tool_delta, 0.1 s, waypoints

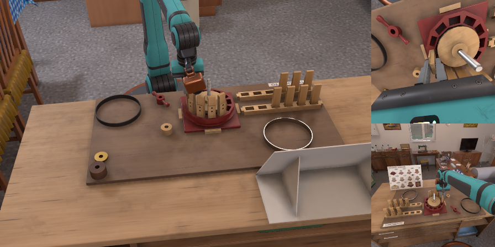R -30 914 1220, 0 100 0, 100 0 9, 14. Camera 1049, -3 66 75, 100 4 0

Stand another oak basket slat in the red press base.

R500500502500500501510
